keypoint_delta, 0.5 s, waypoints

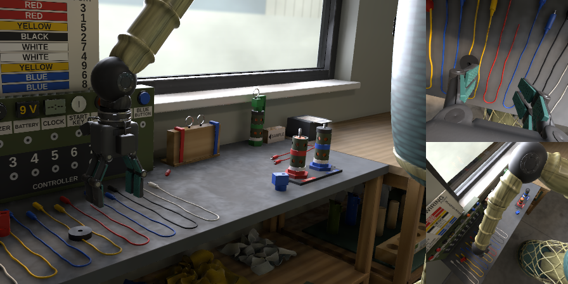R -183 348 916, 0 100 0, 73 0 68, 80. Base. Camera 423, 1 24 97, 100 -5 0

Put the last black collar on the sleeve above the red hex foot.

R445517451499500500498501501
